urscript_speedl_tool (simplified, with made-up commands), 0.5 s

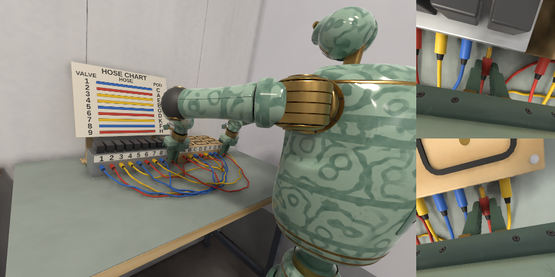R 137 332 1113, -17 96 21, 75 -1 66, 15. L -121 333 886, -17 96 20, 75 0 66, 15. Base. Camera 378, 3 23 97, 99 -15 0

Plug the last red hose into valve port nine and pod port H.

right: speedl(in_tool([0.023, 0.000, 0.006, 0.00, 0.00, 0.02]), a=5)
right: rq_move(254)
left: speedl(in_tool([0.022, 0.001, 0.006, 0.00, 0.00, 0.00]), a=5)
left: rq_move(255)
set_base([0.000, 0.000, 0.000])
